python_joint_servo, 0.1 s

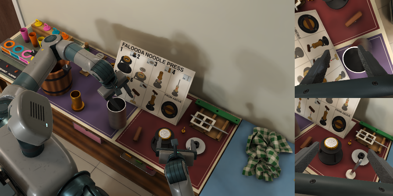R joints 26 55 -18 144 -124 71 22, 536 -209 989, 65 50 -57, 62 -78 2, 122. L joints 83 34 -72 129 -105 99 -5, 533 102 989, 31 -10 -94, -94 8 -32, 70. Torso joints 667. Base. Camera -99 -612 2198, 46 42 -78, 69 -72 2
right.servo_j([0.452, 0.962, -0.321, 2.509, -2.163, 1.235, 0.389])
right.gripper.move(0.122)
left.servo_j([1.448, 0.600, -1.253, 2.252, -1.827, 1.735, -0.093])
left.gripper.move(0.070)
torso.move(0.667)
base.move(0.000, 0.000, 0.000)

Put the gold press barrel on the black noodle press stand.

right.servo_j([0.439, 0.826, -0.437, 2.497, -2.311, 1.265, 0.390])
left.servo_j([1.441, 0.749, -1.218, 2.336, -1.778, 1.765, 0.122])
left.gripper.move(0.077)
torso.move(0.664)
